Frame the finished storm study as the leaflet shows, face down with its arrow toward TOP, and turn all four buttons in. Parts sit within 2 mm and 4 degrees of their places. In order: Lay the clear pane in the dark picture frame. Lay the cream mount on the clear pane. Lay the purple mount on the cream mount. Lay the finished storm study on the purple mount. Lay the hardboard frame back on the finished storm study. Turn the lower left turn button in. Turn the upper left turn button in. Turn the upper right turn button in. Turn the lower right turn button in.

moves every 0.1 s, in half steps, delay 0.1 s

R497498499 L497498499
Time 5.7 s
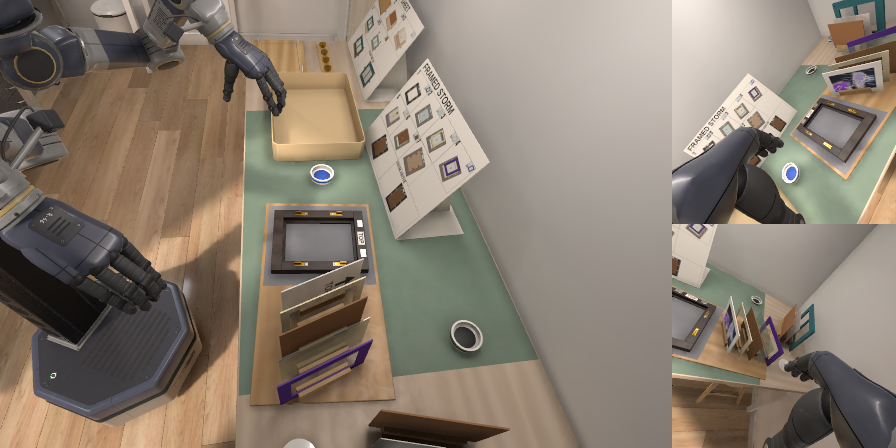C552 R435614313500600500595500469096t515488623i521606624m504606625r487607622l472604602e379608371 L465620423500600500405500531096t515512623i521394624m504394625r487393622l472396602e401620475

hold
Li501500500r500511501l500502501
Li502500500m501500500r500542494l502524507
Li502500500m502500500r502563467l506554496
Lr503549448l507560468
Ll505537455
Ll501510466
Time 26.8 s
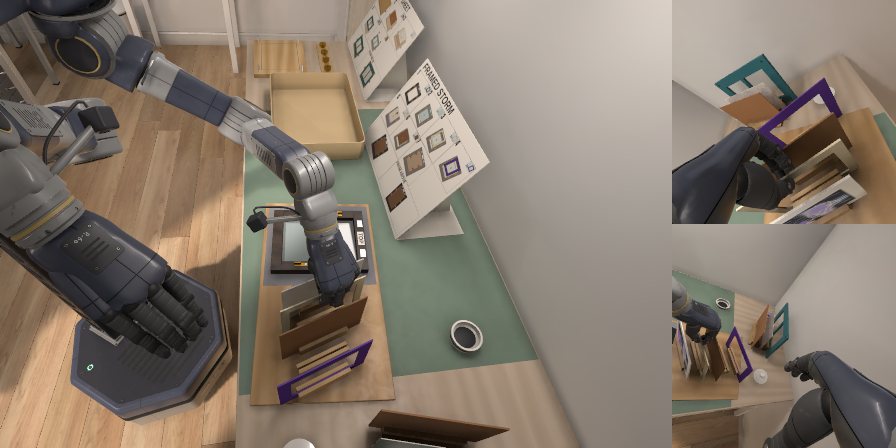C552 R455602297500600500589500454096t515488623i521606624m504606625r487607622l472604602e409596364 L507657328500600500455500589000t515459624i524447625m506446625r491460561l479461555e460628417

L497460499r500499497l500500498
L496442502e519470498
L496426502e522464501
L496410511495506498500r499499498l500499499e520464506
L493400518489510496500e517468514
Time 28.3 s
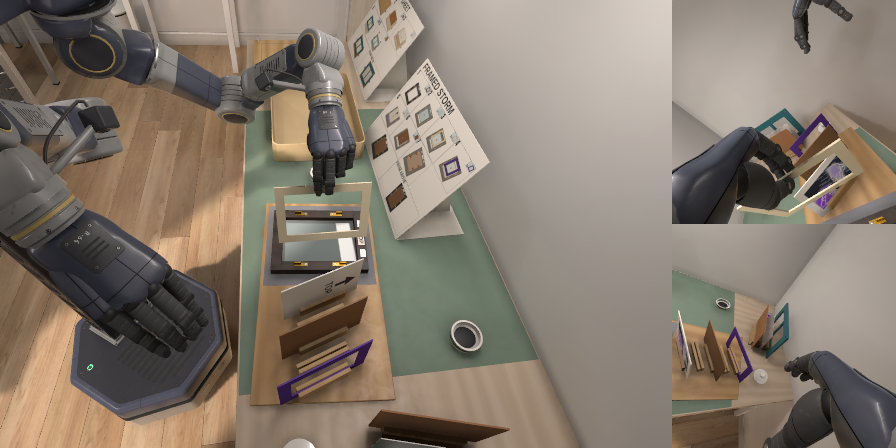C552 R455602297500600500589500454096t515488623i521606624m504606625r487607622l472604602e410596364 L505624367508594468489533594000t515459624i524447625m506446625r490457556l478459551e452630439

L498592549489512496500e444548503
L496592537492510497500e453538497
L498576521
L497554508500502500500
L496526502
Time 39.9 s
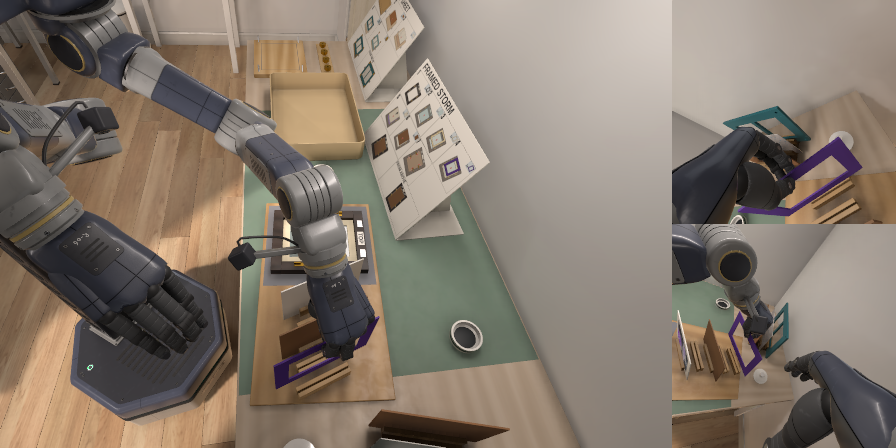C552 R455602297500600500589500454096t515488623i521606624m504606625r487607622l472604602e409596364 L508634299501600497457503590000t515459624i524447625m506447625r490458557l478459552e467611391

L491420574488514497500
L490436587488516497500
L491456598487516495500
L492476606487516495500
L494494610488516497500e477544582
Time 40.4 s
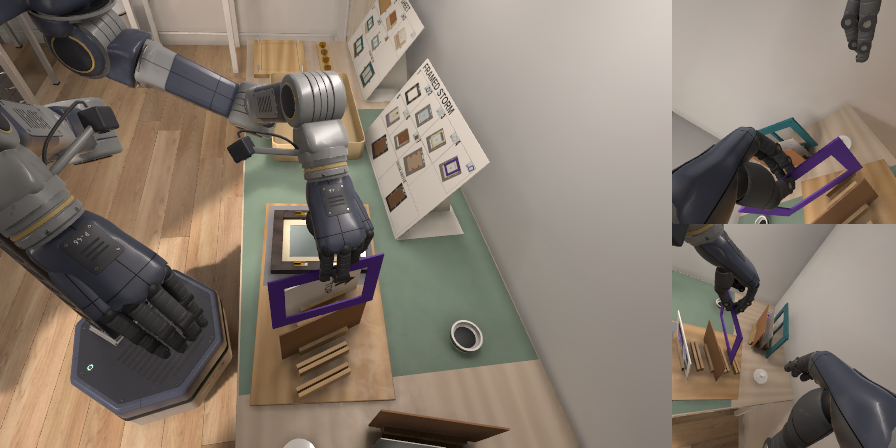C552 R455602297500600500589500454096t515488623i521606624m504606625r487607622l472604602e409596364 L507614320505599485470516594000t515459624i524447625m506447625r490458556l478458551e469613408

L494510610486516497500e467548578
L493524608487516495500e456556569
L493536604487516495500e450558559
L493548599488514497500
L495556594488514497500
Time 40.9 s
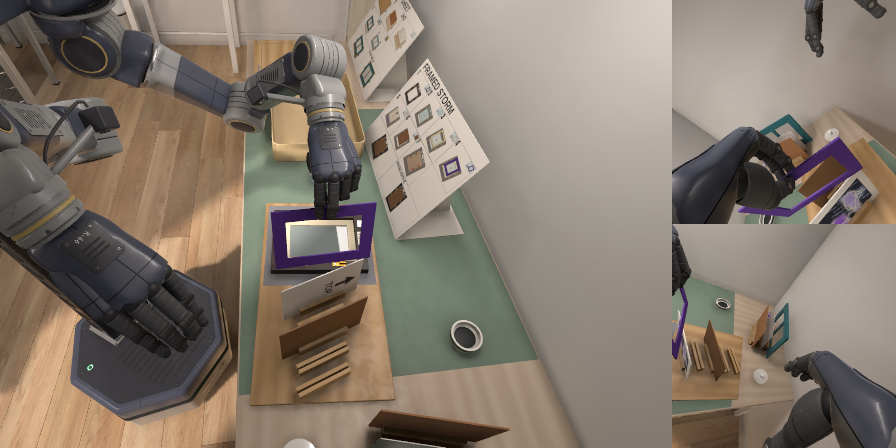C552 R455602297500600500589500454096t515488623i521606624m504606625r487607622l472604602e410596364 L505618350507596471485529594000t515459624i524447625m506447625r490458556l478458551e459627428

L495566587489514496500
L496574580490512498500
L497582567493510499500
L498586551495506498500
L498572529
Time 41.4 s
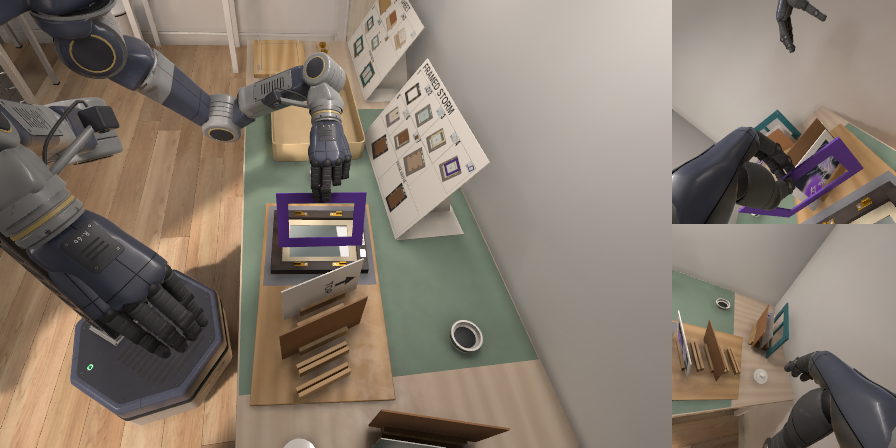C552 R455602297500600500589500454096t515488623i521606624m504606625r487607622l472604602e410596364 L504637373507592461497540592000t515459624i524447625m506447625r490458556l478458551e442641435

L497552512
L497526503t502485494m499509495r500499500l500500499
hold
hold
hold
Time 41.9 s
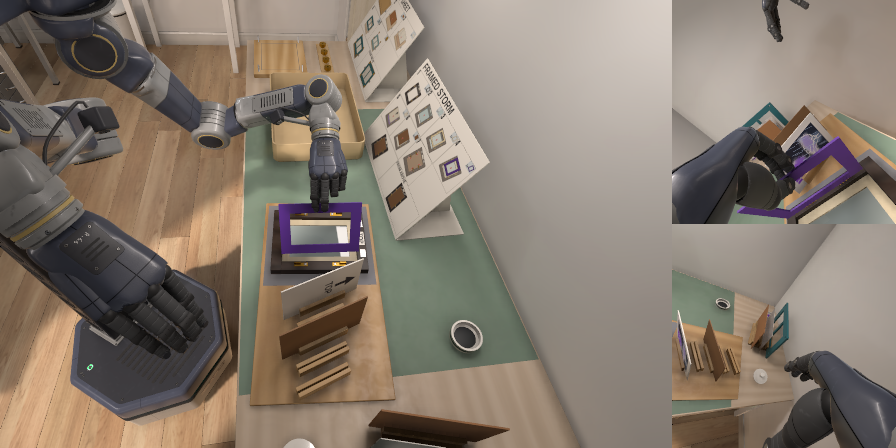C552 R455602297500600500589500454096t515488623i521606624m504606625r487607622l472604602e410596364 L504649377507591460498541591000t515460624i524447625m506447625r490457556l478458551e436645434

L496510500501504497500
L496520500499504494500e493502503
L497524499500502496500
L498522501
L496512500
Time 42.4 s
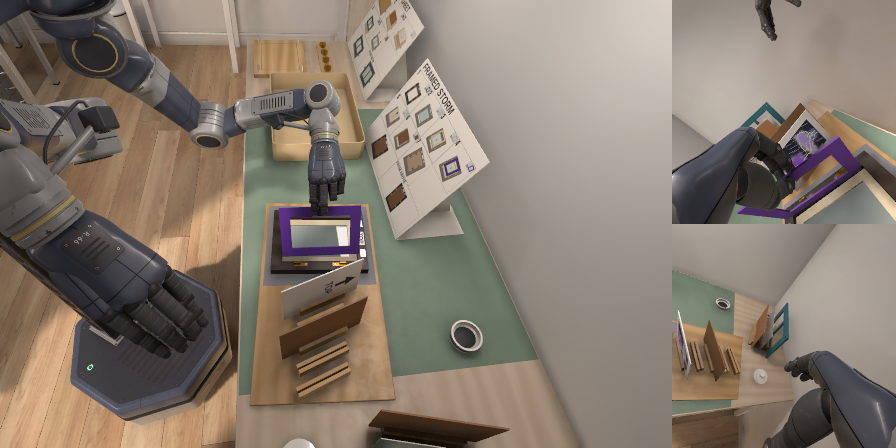C552 R455602297500600500589500454096t515488623i521606624m504606625r487607622l472604602e410596364 L504653377508591460501540591000t515460624i524447625m505447625r490457556l478459551e435646434

L493502499
L490498498
L488500499
L495502498499500503500
L503504497499500507500
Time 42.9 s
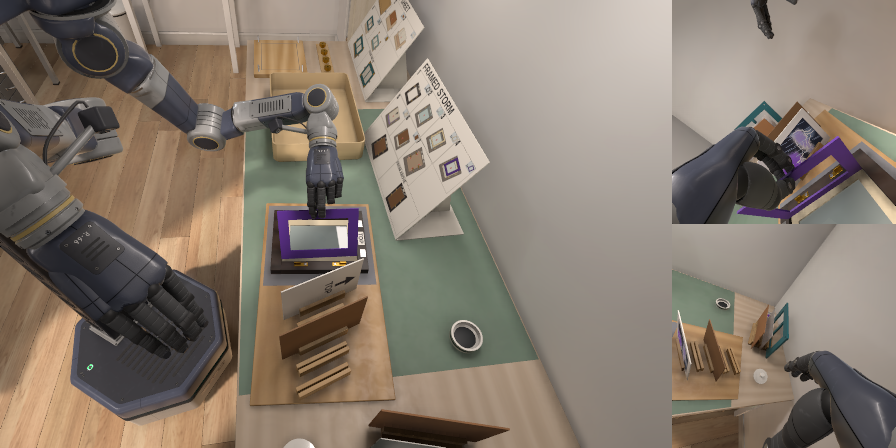C552 R455602297500600500589500454096t515488623i521606624m504606625r487607622l472604602e410596364 L503655377509591460501540592000t515460624i524446625m505447625r490457556l478459551e433647434

L508506492500500509500
L509510492501500508500
L504506494500500504500
hold
hold
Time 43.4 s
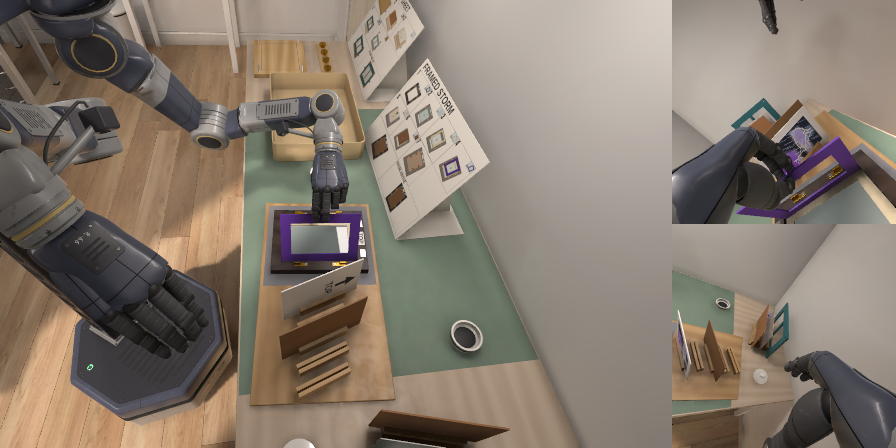C552 R455602297500600500589500454096t515488623i521606624m504606625r487607622l472604602e410596364 L505657376502591459498541591000t515460624i524446625m505447625r490457556l478459551e436645434

hold
L498500501502500499500t501489496i498505498m500507497
L500502504503500501500t500496499i499502499m500502499
L499510513504500500500t500501500i500499500m500499500
L499518522504500500500t500502500i501498500m500498500
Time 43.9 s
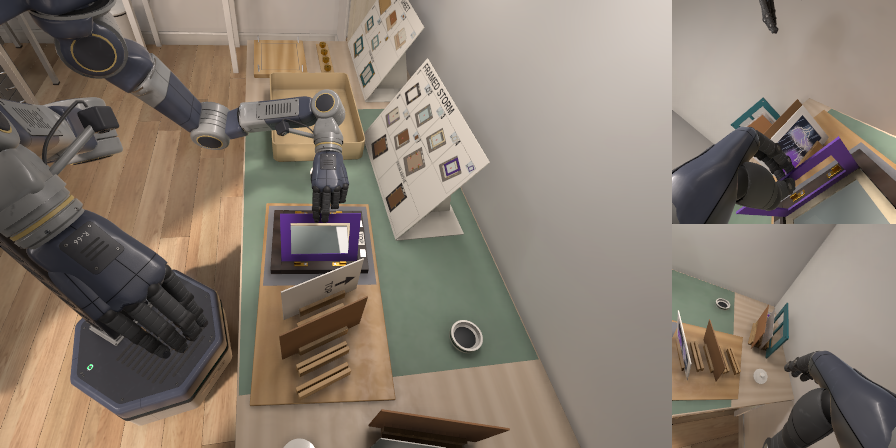C552 R455602297500600500589500454096t515488623i521606624m504606625r487607622l472604602e410596364 L505657377502592460498540592000t515461624i523446625m506447625r490457556l478459551e436645434

L497528528507500501500t500503500i501497500m500497500
L496536530507498501500t500503500i500496500m500496500
L497538528507498501500t500512500i500488500m500488500r500502503l500501503
L498538525t500519500i500480500m500480500r500503504
L498538521504500500500t500517500m500482500r500500505l501502506
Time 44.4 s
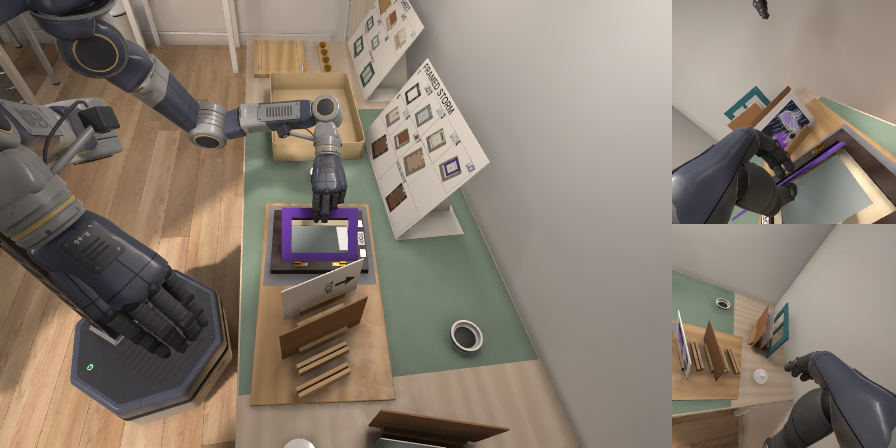C552 R455602297500600500589500454096t515488623i521606624m504606625r487607622l472604602e410596364 L505667385501594466497534594018t515470624i524436625m506437625r490458558l478459552e434646435

L497534514506500499500r500501504l501501503
L499530507r500500502
L497524503503498501500m501499500r500500502l500500502
L495516509r500500502
L496510515502500499500r500501503
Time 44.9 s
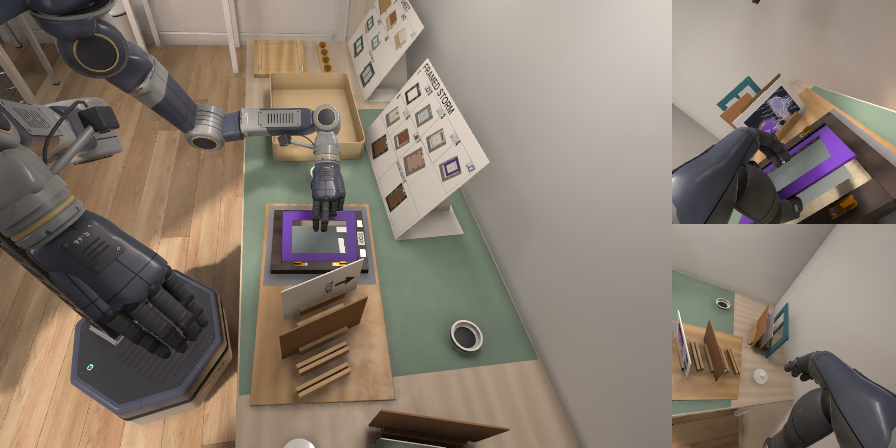C552 R455602297500600500589500454096t515488623i521606624m504606625r487607622l472604602e410596364 L505676388501595469496531595046t515484624i524423625m506422625r490459563l478461557e432647434

L496504521r500500502l500500502
L496500521r500500502
L497496512
hold
L499498498l501500500
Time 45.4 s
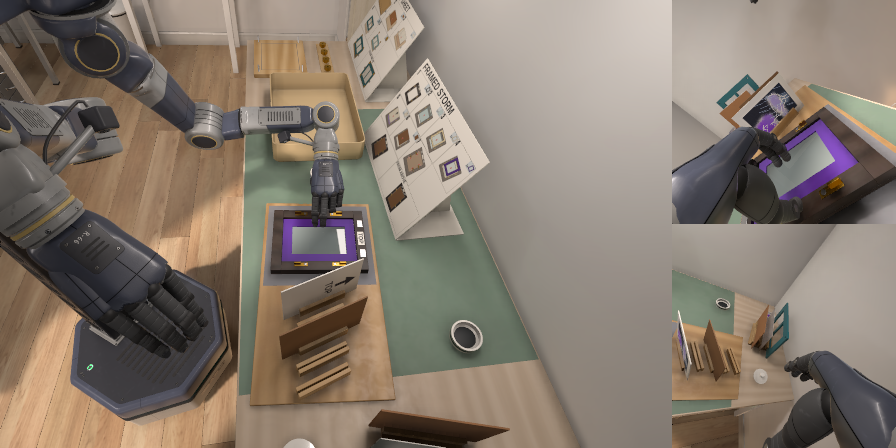C552 R455602297500600500589500454096t515488623i521606624m504606625r487607622l472604602e410596364 L504677392501595469496531595046t515484624i524423625m507422625r490460566l478461559e431647435

hold
L497496499t500496500i500503500m500504500
L498480495t500488500i500511500m500511500
L499464487503496501500t500488500m500511500e505494507
L497448464507490501500t500489500i499511500m500511500e508496503
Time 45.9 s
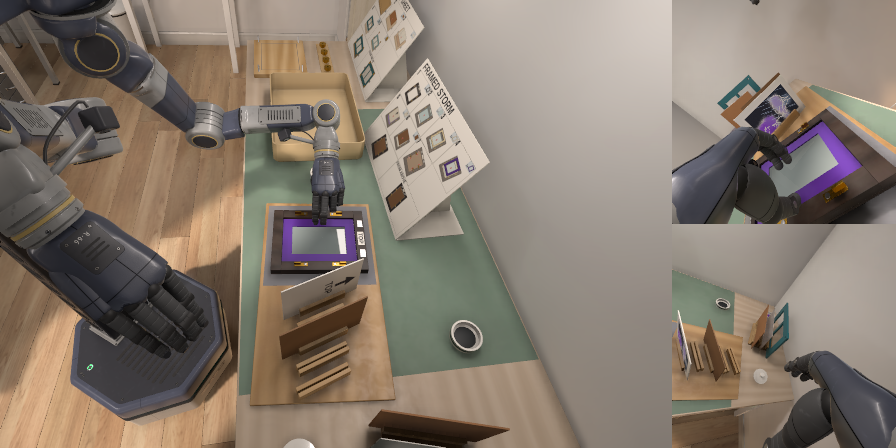C552 R455602297500600500589500454096t515488623i521606624m504606625r487607622l472604602e410596364 L505674392501595470496530595032t515476624i524430625m507430625r490460566l479461559e432647436

L498438440510486502500t501497499i499500500m500501500r500500499
L498440420514482503500t500499500i500501500m500502500r499500500
L501446412517476504500t500499499i500501500m500502499
L502452410518474505500t501492498i500505499m499506498r500500498l500500498
L501456408517474504500t500501500i500501500m500499500r501500500l500500501
